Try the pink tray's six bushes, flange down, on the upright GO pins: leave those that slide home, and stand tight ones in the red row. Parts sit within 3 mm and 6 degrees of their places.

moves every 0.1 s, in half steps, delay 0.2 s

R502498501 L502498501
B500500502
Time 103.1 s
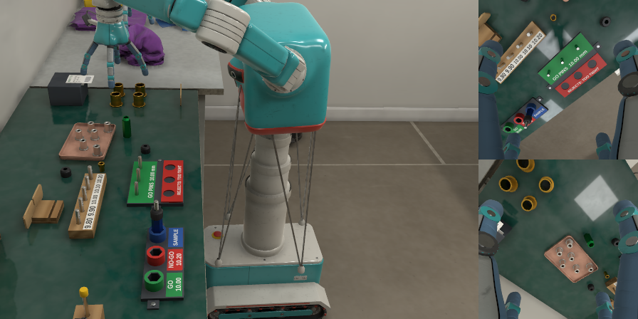C531 R414619637501600499512499401126t500427623i572500623m500572623r428500623e448578700 L426619539500600500487500599126t500573623i573500623m500427623r427500623e491578511

L502496501 B500500508
B499500518
B498500527
R505494498 L505496498 B498501535
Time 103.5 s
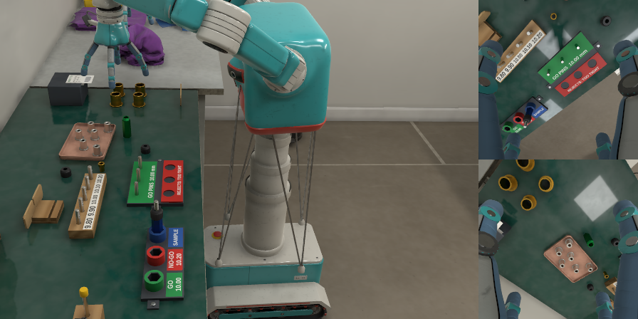C531 R413619635501600499514499401126t500427623i572500623m500572623r428500623e447578698 L428619537500600500485500599126t500573623i573500623m500427623r427500623e494578511

R504496497 B498502542
L501500498 B497504549
B497505555
L503496499 B496507562
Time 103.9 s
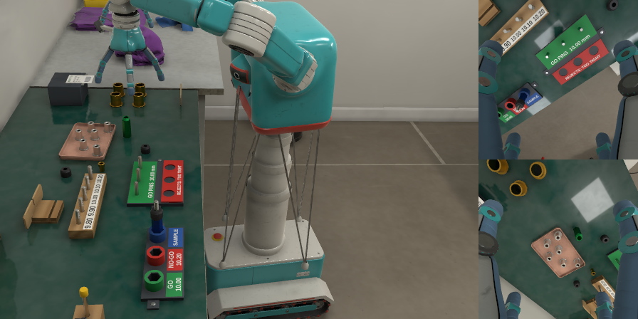C531 R415619622501600499525499403126t500427623i572500623m500572623r428500623e441578689 L441619527500600501474500597126t500573623i573500623m500427623r427500623e510578508

B496509568
R501498498 B496511575
L503498499 B496513580
B497516583
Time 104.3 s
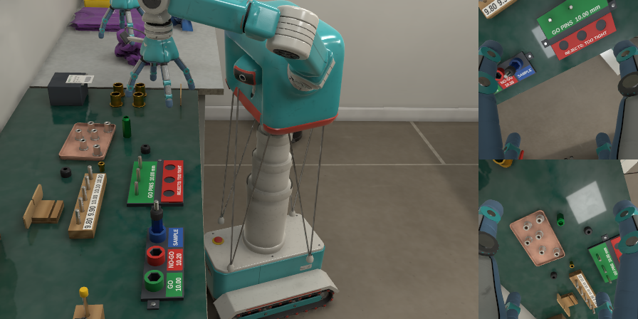C531 R421619602501600500543499410126t500427623i572500623m500572623r428500623e433578673 L464619513500600500456500590126t500573623i573500623m500427623r427500623e534578508

B497518589
R501498498 L501498498 B498521589
B499523589
B500526587
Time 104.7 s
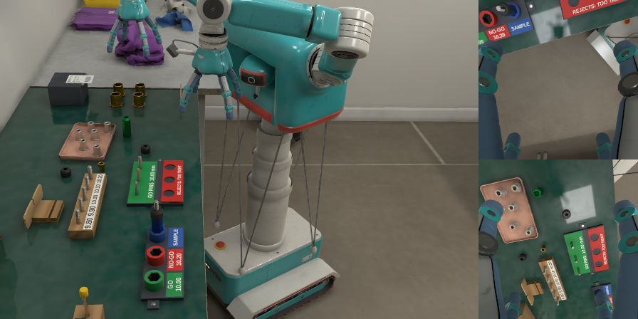C531 R432619580501600500563499422126t500427623i572500623m500572623r428500623e428578651 L495619503500600500437500577126t500573623i573500623m500427623r427500623e565578515

B500529579
B499532574
B498535568
B498537567
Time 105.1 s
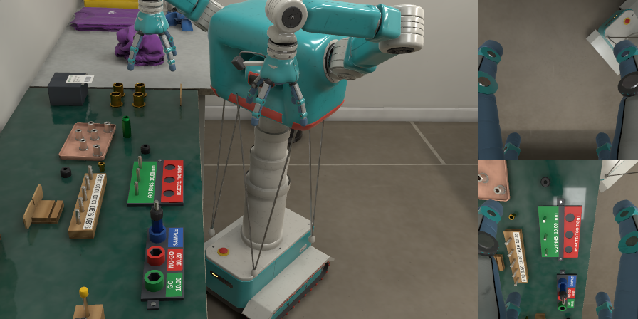C531 R449619557501600500580499441126t500427623i572500623m500572623r428500623e427578625 L529619499500600500419499559126t500573623i573500623m500427623r427500623e594578528

B498539568
B499542558
B499545546
B499547536
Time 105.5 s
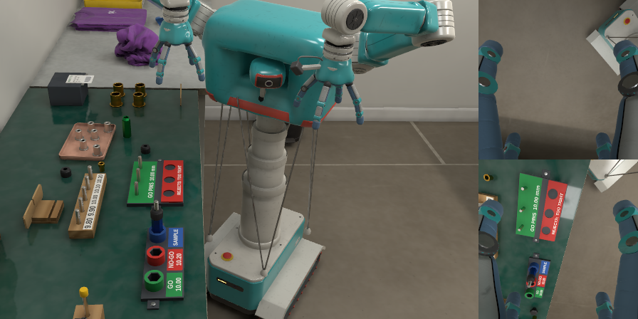C531 R467619542501600500591499459126t500427623i572500623m500572623r428500623e430578604 L557619502500600501409499541126t500573623i573500623m500427623r427500623e614578544

L498498499 B498549526
B497550525
L500496504 B497551525
B497552522
